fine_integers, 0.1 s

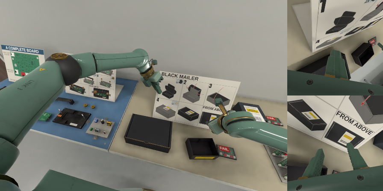R 480 -250 151, 60 -7 -80, 50 -75 43, 50. L 568 35 205, 2 -51 -86, -49 -76 44, 0. Base. Camera 113 18 633, 68 16 -72, 23 -97 0
47983,-24976,15056,25744,9391,8197,5034,56841,3526,20545,25403,-6537,2063,0,0,0,0

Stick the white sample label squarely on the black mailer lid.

49523,-30233,15135,23881,10510,8473,5034,56849,3544,20541,25407,-6552,2073,0,2,3,0
